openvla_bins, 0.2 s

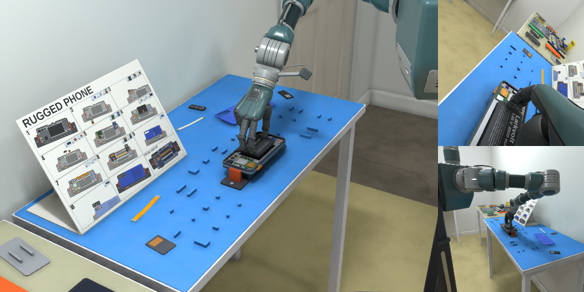R 97 -13 1477, 3 87 50, -55 43 -71, 65, tips 14 6 124, 24 85 125, 7 88 125, -10 43 55, -22 42 51. Base. Camera 799, -3 -86 -50

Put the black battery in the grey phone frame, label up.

128 132 130 128 130 129 134 128 128 128 128 128 128 128 128 128 128 128 128 128 128 128 128 128 128
